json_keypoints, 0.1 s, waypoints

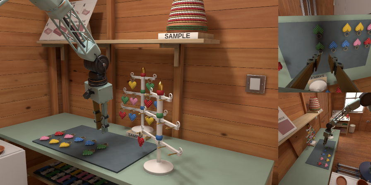R 978 133 117, 23 14 -96, 19 97 18, 36. Base. Camera 81 -736 510, 80 57 -17, 58 -81 1
{"arm": {"points": [950.8, 116.8, 232.9, 973.0, 106.2, 112.1, 983.5, 160.6, 122.4]}, "base": [0.0, 0.0, 0.000]}

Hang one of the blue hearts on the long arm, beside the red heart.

{"arm": {"points": [993.6, 160.9, 230.3, 988.4, 146.9, 108.0, 992.7, 202.8, 114.4]}, "base": [-0.6, 0.1, 0.000]}
